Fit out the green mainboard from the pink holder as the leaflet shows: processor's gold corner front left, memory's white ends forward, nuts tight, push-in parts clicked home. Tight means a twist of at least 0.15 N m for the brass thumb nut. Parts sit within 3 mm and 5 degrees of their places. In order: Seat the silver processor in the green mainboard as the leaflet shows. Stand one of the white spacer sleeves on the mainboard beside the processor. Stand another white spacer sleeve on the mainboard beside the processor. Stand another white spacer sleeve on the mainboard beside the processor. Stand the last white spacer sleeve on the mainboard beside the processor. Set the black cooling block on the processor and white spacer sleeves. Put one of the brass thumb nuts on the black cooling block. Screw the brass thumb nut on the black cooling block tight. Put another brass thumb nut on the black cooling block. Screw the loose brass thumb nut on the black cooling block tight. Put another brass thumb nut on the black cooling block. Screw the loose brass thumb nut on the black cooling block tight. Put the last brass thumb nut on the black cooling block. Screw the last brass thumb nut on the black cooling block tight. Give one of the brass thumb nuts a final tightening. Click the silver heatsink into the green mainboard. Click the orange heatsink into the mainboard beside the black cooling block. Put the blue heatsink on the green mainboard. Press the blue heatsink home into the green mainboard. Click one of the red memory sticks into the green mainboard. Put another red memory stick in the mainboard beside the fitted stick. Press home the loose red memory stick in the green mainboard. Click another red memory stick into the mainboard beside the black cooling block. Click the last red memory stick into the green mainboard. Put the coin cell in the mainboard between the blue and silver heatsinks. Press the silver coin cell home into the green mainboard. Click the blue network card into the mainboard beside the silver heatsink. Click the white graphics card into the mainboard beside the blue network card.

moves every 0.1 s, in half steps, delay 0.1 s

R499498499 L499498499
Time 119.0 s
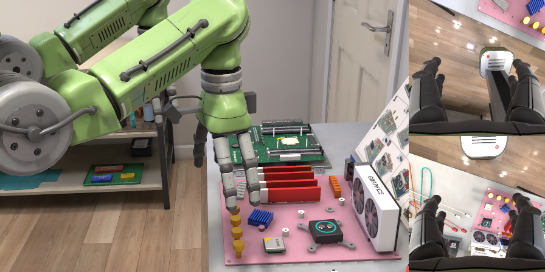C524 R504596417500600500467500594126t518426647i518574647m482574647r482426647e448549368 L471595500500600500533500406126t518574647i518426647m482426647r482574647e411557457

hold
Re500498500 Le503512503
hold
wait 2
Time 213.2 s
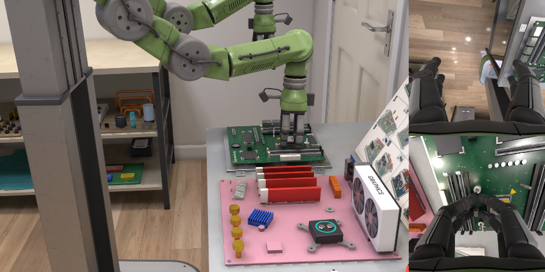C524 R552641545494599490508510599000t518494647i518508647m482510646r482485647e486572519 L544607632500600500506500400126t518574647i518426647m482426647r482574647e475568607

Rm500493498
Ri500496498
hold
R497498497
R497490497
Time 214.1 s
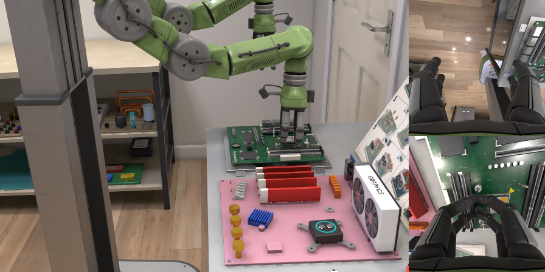C524 R552638545494599491508510599000t518494646i518507646m482504645r482490645e485572519 L544607632500600500506500400126t518574647i518426647m482426647r482574647e475568607

hold
hold
R499500499
R499500499500500503500
R501498501504502513500t500502499i500497499
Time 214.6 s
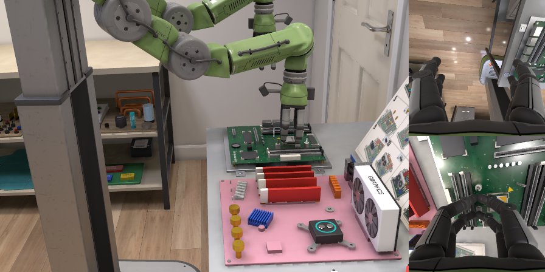C524 R552637545494599491508510599000t518494646i518507646m482504645r482490645e486572519 L544607632500600500506500400126t518574647i518426647m482426647r482574647e475568607

R506496503507502526500
R508496503510502532500
R508498500511502533500
R506498500511504533500i500497498
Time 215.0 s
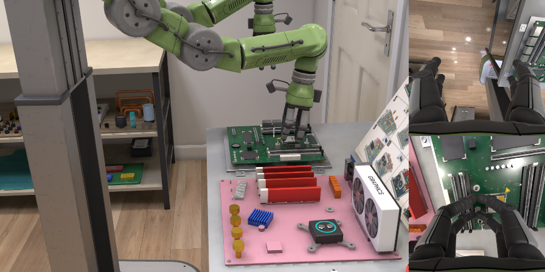C524 R553637546479598495508507599000t518494646i518507646m482504645r482490645e495566520 L544607632500600500506500400126t518574647i518426647m482426647r482574647e475568607

R504498499510504532500
R503500497509504524500
R500500497505502514500
R497502497503502506500
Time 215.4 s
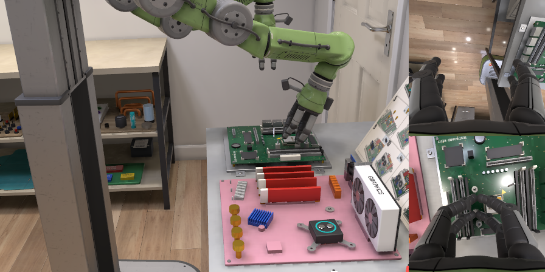C524 R554637546458591502509502600000t518494646i518508646m482504645r482490645e511552522 L544607632500600500506500400126t518574647i518426647m482426647r482574647e475568607

R496504498t500503499i500496499e518472502
R494506500501510499500e485526489
R491500502501520499500
R486500502501526499500
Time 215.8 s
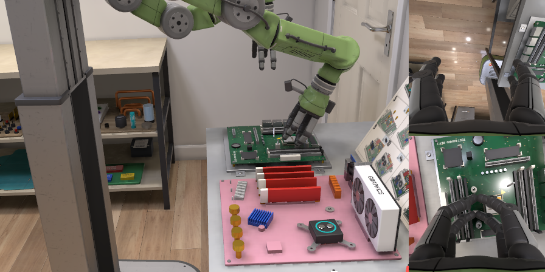C524 R554638547456590506514501599000t518495646i518508646m482504645r482490645e513551521 L544607632500600500506500400126t518574647i518426647m482426647r482574647e475568607

R484500501501528499500
R486500502501528499500t500502499
R487500504501524501500
R490500501501514501500
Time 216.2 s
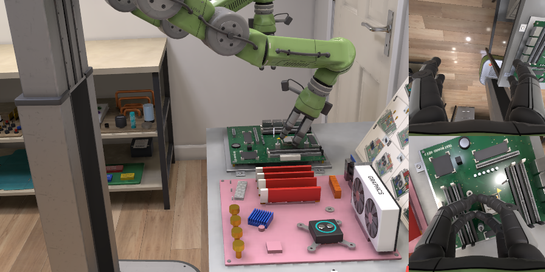C524 R552638547458590513531500595000t518495646i518508646m482504645r482490645e507560518 L544607632500600500506500400126t518574647i518426647m482426647r482574647e475568607

R494498500
R496494498500502500500
R496488498
R496478498
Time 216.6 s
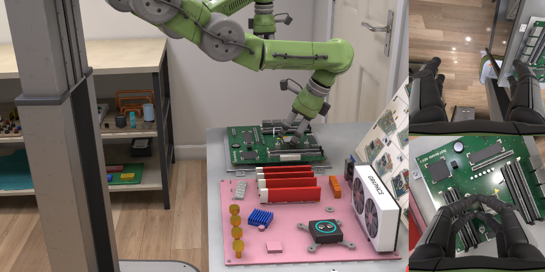C524 R551638548459590516537500593000t518494646i518507646m482504645r482490645e505562517 L544607632500600500506500400126t518574647i518426647m482426647r482574647e475568607

R496470498
R496472498
R497478500
R497486500
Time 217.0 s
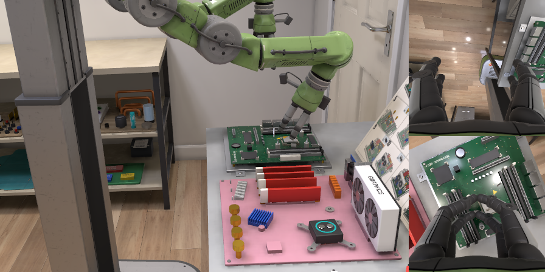C524 R551633548459590517537500593000t518494646i518507646m482504645r482490645e503563517 L544607632500600500506500400126t518574647i518426647m482426647r482574647e475568607

hold
hold
R497492497499494499500i500497499
R496486496500488497500t500499499i500500499m500502500r500499500
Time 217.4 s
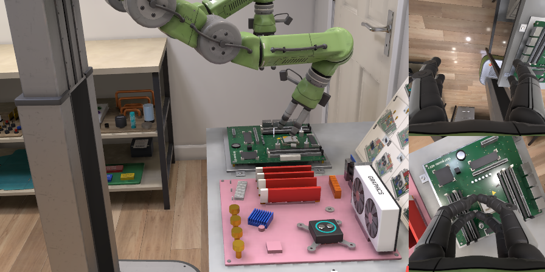C524 R551631548459590517537500593000t518494646i518507646m482504645r482490645e503562517 L544607632500600500506500400126t518574647i518426647m482426647r482574647e475568607

R496486496499476496500t500493500i500506500m500508501r500496501
R494492497497468494500t500489500i500509500m500512501r500494501
R494494497498464491500t500491501i500508501m500511501
R493496495498462491500r500496501e491504514
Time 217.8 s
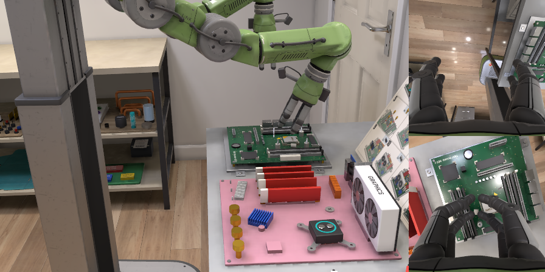C524 R551629548460591509523500597008t518488646i518512646m482510646r482487646e503562519 L544607632500600500506500400126t518574647i518426647m482426647r482574647e475568607

R496494496498462491500e491504514
R496496496498462491500
R497496494499462490500
R496496493500462492500
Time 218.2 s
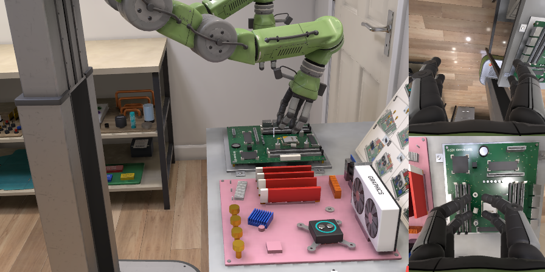C524 R550629547464593498496501600017t518483647i518516647m482517646r482483647e500563521 L544607632500600500506500400126t518574647i518426647m482426647r482574647e475568607

R496496493500462492500
R497496494500464492500
R499498493502464493500
R499500493502462493500
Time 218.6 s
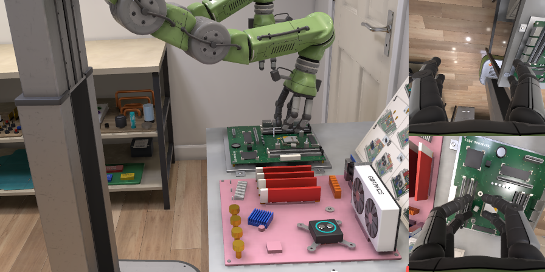C524 R551628545472596489469502595017t518483647i518516647m482517646r482483647e497564522 L544607632500600500506500400126t518574647i518426647m482426647r482574647e475568607

R499502493503462492500
R499502493505464493500
R499504493505464493500
R499502493505462493500
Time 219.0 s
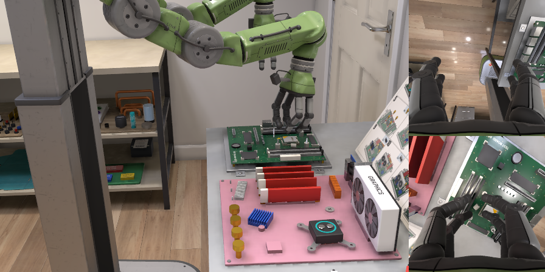C524 R551629544481597485443502582017t518483647i518516647m482517646r482483647e492567521 L544607632500600500506500400126t518574647i518426647m482426647r482574647e475568607

R497504494505462493500
R500502494505462493500
R500504494506462495500
R502504493504464496500
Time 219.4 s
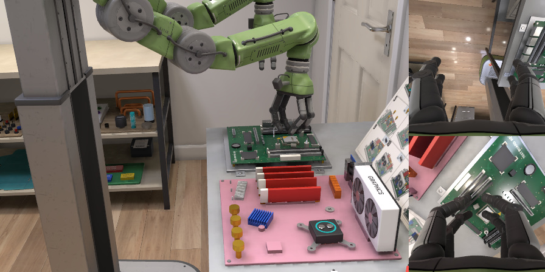C524 R552630543490598484425502566017t518483647i518516647m482517646r482483647e488569520 L544607632500600500506500400126t518574647i518426647m482426647r482574647e475568607

R502506493504466496500
R502508496506470497500
R499516496504482499500
R499518499
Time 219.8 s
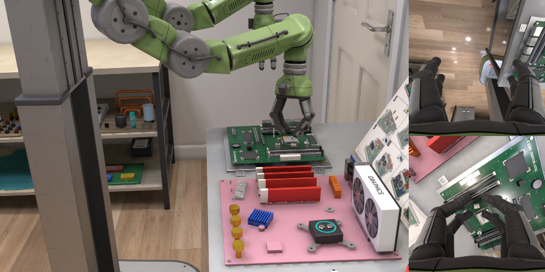C524 R552632542496599487410502544017t518483647i518516647m482517646r482483647e485571518 L544607632500600500506500400126t518574647i518426647m482426647r482574647e475568607

R499512499
hold
hold
hold
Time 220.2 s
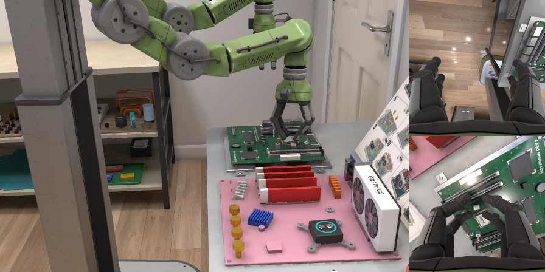C524 R553634542496599487410502543017t518483647i518516647m482517646r482483647e485572518 L544607632500600500506500400126t518574647i518426647m482426647r482574647e475568607

hold
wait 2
R500510497499496501500
R502522496498492504500
R502528496500492503500
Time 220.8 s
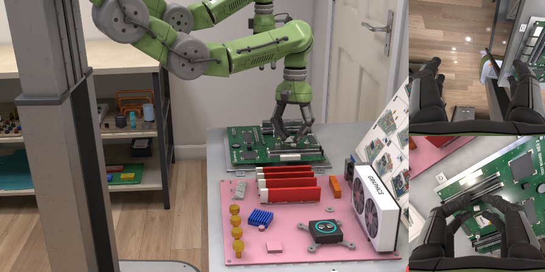C524 R553636542495599486409502541017t518483647i518516647m482517646r482483647e485572518 L544607632500600500506500400126t518574647i518426647m482426647r482574647e475568607

R503524497501494501500
R500520497
R499512499
R497506497
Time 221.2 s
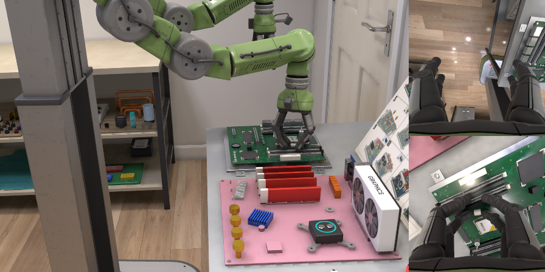C524 R553641542494599486408500538017t518483647i518516647m482517646r482483647e487572519 L544607632500600500506500400126t518574647i518426647m482426647r482574647e475568607

hold
hold
Rt500505500i500495500m500496500r500505500
hold
R499500499t500505500m500496500r500506500
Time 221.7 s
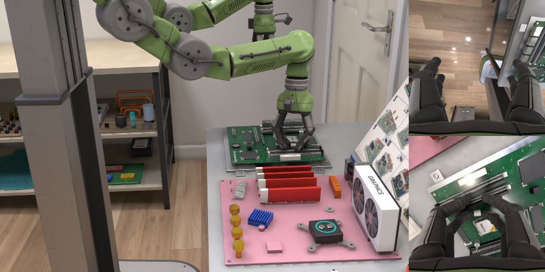C524 R553641542494599486408500538016t518484647i518516647m482516646r482484647e487572519 L544607632500600500506500400126t518574647i518426647m482426647r482574647e475568607

Rt500505500i500495500m500496500r500506500
Rt500505500i500495500m500501500r500501499
Rt500505500i500495500r500500499
Rt500505500i500495500
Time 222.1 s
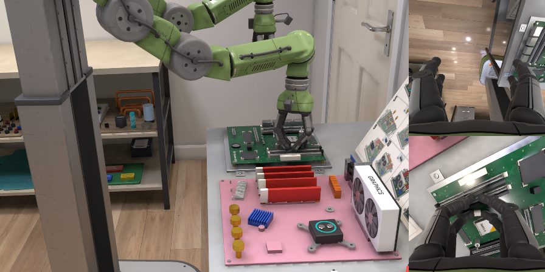C524 R553641542495599486408500538002t518491647i518509647m482515647r482487648e487572519 L544607632500600500506500400126t518574647i518426647m482426647r482574647e475568607

Rt500502499i500497499m500495499r500506499
Rt500505497i500492496m500489496r500511496
Rt500502498i500496498m500493498r500507498
Ri500497498
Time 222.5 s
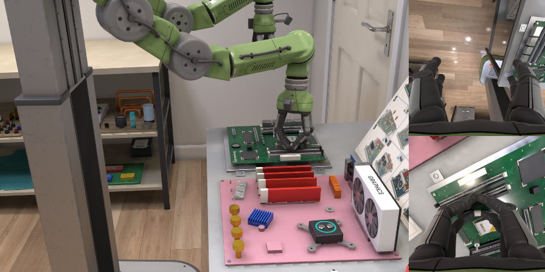C524 R553641542494599486408500538000t518494646i518507646m482514647r482488647e487572519 L544607632500600500506500400126t518574647i518426647m482426647r482574647e475568607

hold
hold
hold
R497486497
R497476497
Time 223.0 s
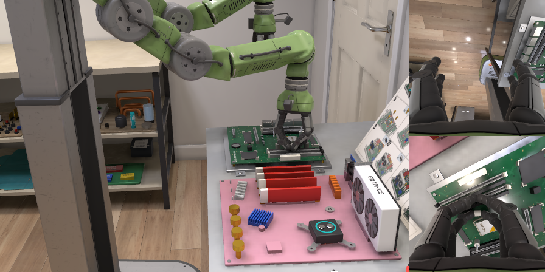C524 R553641542494599486408500538000t518494646i518507646m482514647r482488647e487572519 L544607632500600500506500400126t518574647i518426647m482426647r482574647e475568607

R499472499
R497476500
R497484500
hold
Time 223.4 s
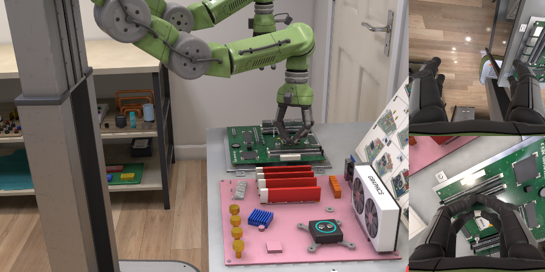C524 R553636542495599486408500538000t518494646i518507646m482514647r482488647e486571519 L544607632500600500506500400126t518574647i518426647m482426647r482574647e475568607

hold
R499498499
R497496497500502500500
R487486495500508500500
R476476492500514500500
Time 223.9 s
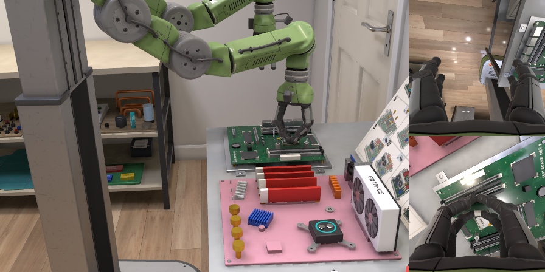C524 R553635542494599486408500539000t518494646i518507646m482514647r482488647e486571519 L544607632500600500506500400126t518574647i518426647m482426647r482574647e475568607

R465476491500524500500
R458482490500534500500
R455490490500538500500
R458494490500538500500
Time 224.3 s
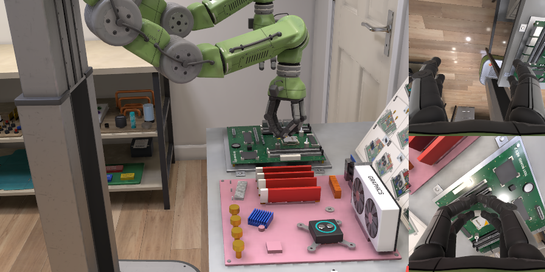C524 R545631540492599488419501559000t518494646i518507646m482514647r482488647e479574516 L544607632500600500506500400126t518574647i518426647m482426647r482574647e475568607

R461496490500538500500
R462496491500538500500
R464494493500538500500
R464494493500538500500
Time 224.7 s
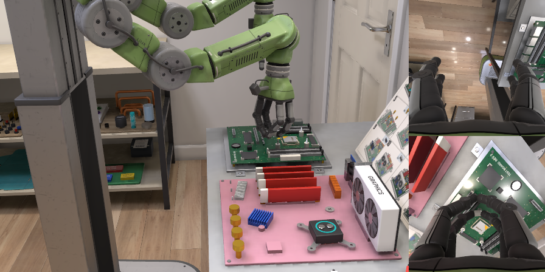C524 R538630539490599490435501576000t518494646i518507646m482514647r482488647e475576513 L544607632500600500506500400126t518574647i518426647m482426647r482574647e475568607

R464496493500538500500
R464498493501538501500
R465498491501538501500
R464500490500538500500
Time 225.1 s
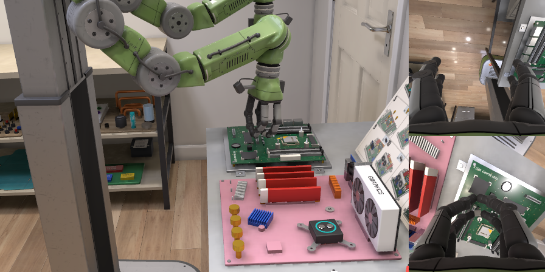C524 R530629538488599494462501592000t518494646i518507646m482514647r482488647e467578510 L544607632500600500506500400126t518574647i518426647m482426647r482574647e475568607

R461502490500538500500
R459508491500536500500
R462518491500532500500
R468528492500526500500
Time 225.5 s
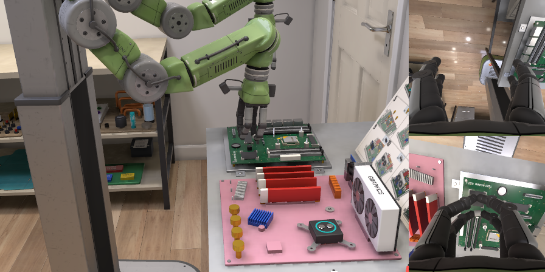C524 R523630536488599497484501599000t518494646i518507646m482514647r482488647e462580508 L544607632500600500506500400126t518574647i518426647m482426647r482574647e475568607

R480530493501516501500
R493524495
R499514499
hold
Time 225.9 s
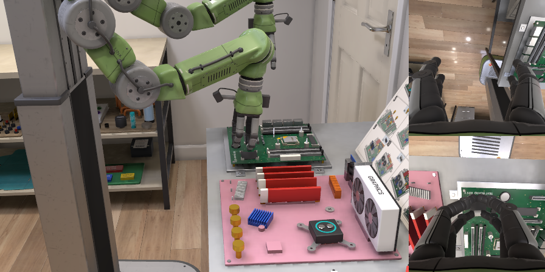C524 R520636535487599499494500600000t518494646i518507646m482514647r482488647e458583506 L544607632500600500506500400126t518574647i518426647m482426647r482574647e475568607

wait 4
R499500499
hold
hold
hold
R499508501500500503500
R499516501
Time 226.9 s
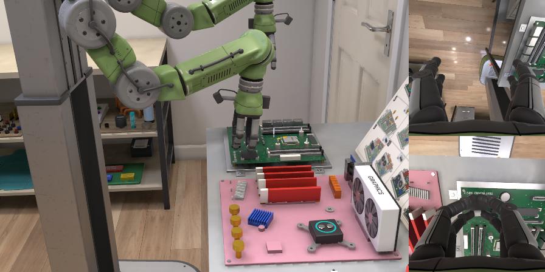C524 R520636535487599499494500600000t518494646i518507646m482514647r482488647e458583506 L544607632500600500506500400126t518574647i518426647m482426647r482574647e475568607

R500518500500502503500
R501516499
R499510499
hold
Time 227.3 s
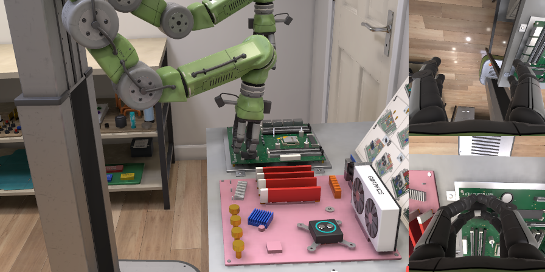C524 R520640536484599499495501600000t518494646i518507646m482514647r482488647e459584506 L544607632500600500506500400126t518574647i518426647m482426647r482574647e475568607

hold
hold
Rt500501499i500498499m500495498r500505498
Rt500495500i500504500m500499499r500500499
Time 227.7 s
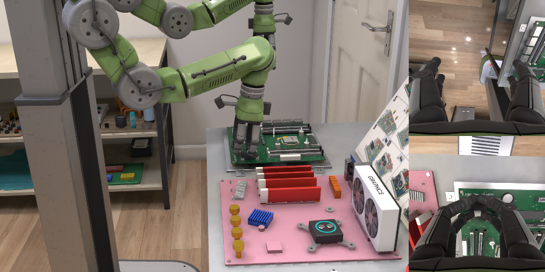C524 R520640536485599499495500600000t518494646i518507646m482514647r482488647e459584506 L544607632500600500506500400126t518574647i518426647m482426647r482574647e475568607

Rt500489501i500510501m500503500r500495500
Rt500488501i500511501m500504500r500493500
Rm500504500r500494500
Rt500497500
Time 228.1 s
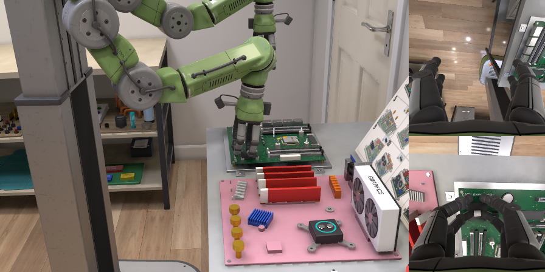C524 R520641536485599499495500600015t518484647i518515646m482517646r482484647e459584506 L544607632500600500506500400126t518574647i518426647m482426647r482574647e475568607

Ri500502500r500499500
hold
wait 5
R499484499
R499472499500498500500
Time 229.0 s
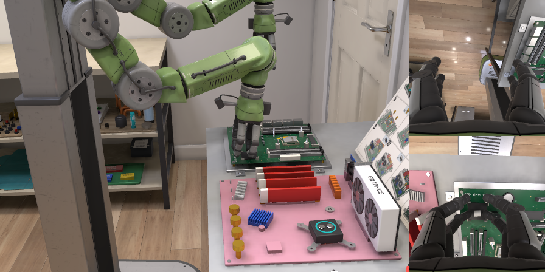C524 R520640536485599499495501600022t518481647i518519647m482519646r482481647e459584506 L544607632500600500506500400126t518574647i518426647m482426647r482574647e475568607

R499472499500490506500
R499482499500480511500
R501488499498472515500
R503490497496468517500
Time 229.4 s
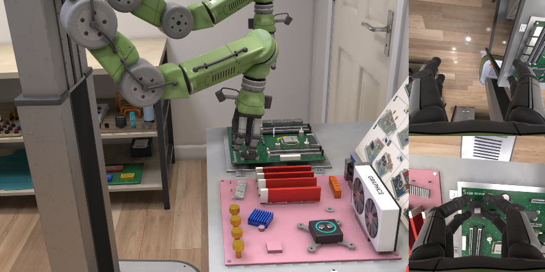C524 R520636536481598497488500599022t518481647i518519647m482519646r482481647e461582507 L544607632500600500506500400126t518574647i518426647m482426647r482574647e475568607

R503490497494466517500
R502492496494466517500e535462520 Le500502500
R502492496491466517500
R503490497491468517500
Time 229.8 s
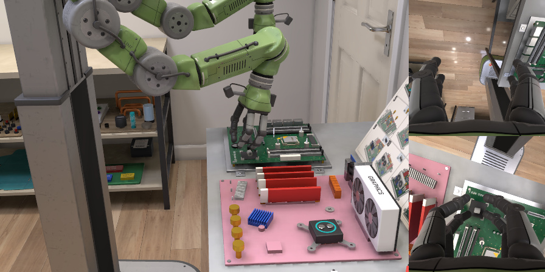C524 R520634535471595488465501594022t518481647i518519647m482519646r482481647e468576510 L544607632500600500506500400126t518574647i518426647m482426647r482574647e475568607

R501492499489468515500
R503492500491466514500
R503494500489466515500
R503492500488466514500
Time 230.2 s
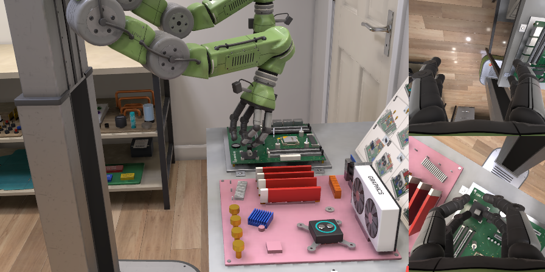C524 R521632534465590474443502582022t518481647i518519647m482519646r482481647e475569515 L544607632500600500506500400126t518574647i518426647m482426647r482574647e475568607

R503492500487466512500
R501494499485468511500
R501494501485468511500
R501494501485466511500
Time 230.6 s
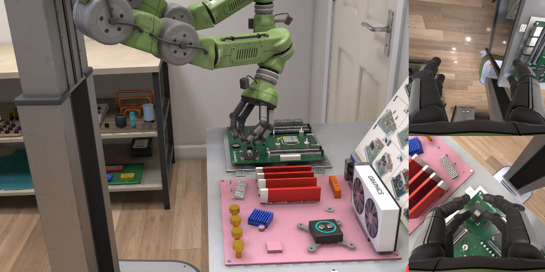C524 R522631534464583457425502566022t518481647i518519647m482519646r482481647e480563521 L544607632500600500506500400126t518574647i518426647m482426647r482574647e475568607

R501494501486466508500
R499494501486466508500
R499494501483468508500
R499494501481468506500
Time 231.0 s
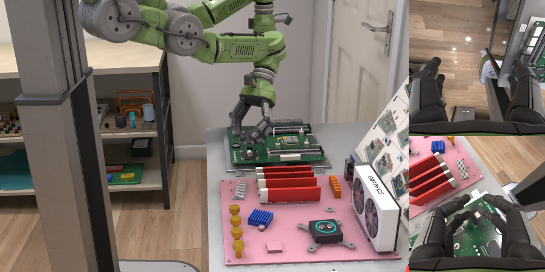C524 R523630534471575441411502546022t518481647i518519647m482519646r482481647e481560527 L544607632500600500506500400126t518574647i518426647m482426647r482574647e475568607

R500494503483466505500
R498494504483466505500
R498494504481466503500
R497494503483466502500
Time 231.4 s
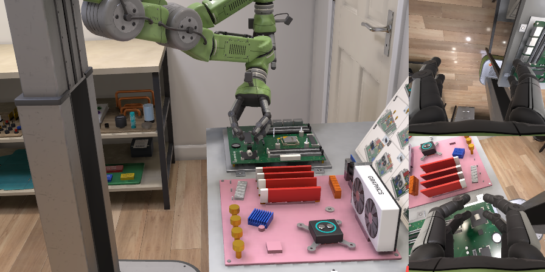C524 R523628535484566426403502523022t518481647i518519647m482519646r482481647e481558532 L544607632500600500506500400126t518574647i518426647m482426647r482574647e475568607

R497496503482468501500
R497500503482468501500e478518512
R497506503483470499500
R496512501486474499500
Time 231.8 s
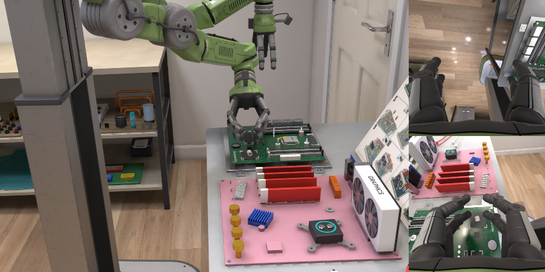C524 R524628535502555417400503500022t518481647i518519647m482519646r482481647e477559536 L544607632500600500506500400126t518574647i518426647m482426647r482574647e475568607

R499514501492484500500
R499518499497494500500
R499512499
hold
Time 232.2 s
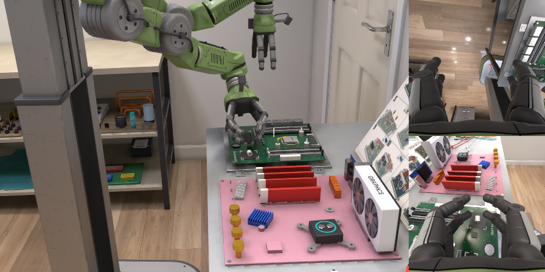C524 R524630536512549414401502487022t518481647i518519647m482519646r482481647e474563537 L544607632500600500506500400126t518574647i518426647m482426647r482574647e475568607

hold
hold
hold
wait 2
R499510499
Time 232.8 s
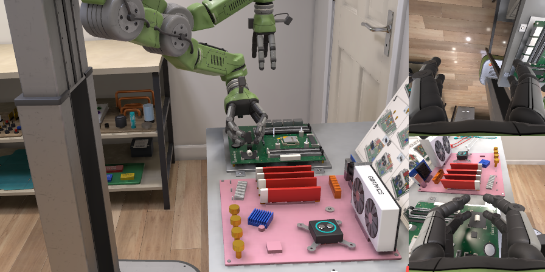C524 R524631536512549414401502487022t518481647i518519647m482519646r482481647e474563537 L544607632500600500506500400126t518574647i518426647m482426647r482574647e475568607

R499522499501500501500
R499530499
R501530499501502501500
R499524499501502501500
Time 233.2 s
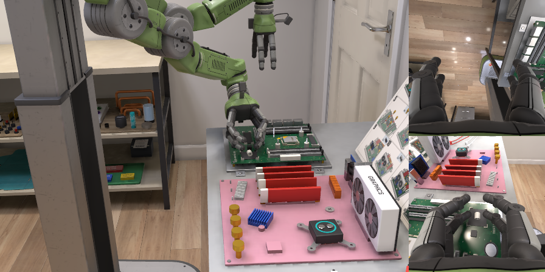C524 R524636536512549414401501487022t518481647i518519647m482519646r482481647e475565538 L544607632500600500506500400126t518574647i518426647m482426647r482574647e475568607

R499514499
R499506499
R499502499r500499500
hold
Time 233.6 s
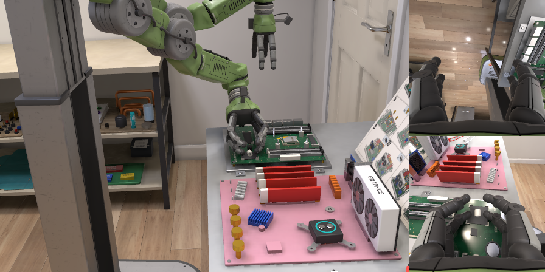C524 R524638536511550414401501488022t518481647i518519647m482520646r482481647e477566539 L544607632500600500506500400126t518574647i518426647m482426647r482574647e475568607

hold
Rt500503500i500497500m500498500r500502500
Rt500506500i500495500m500496500r500505500
Ri500495500m500495500
Rt500506500i500495500r500505500
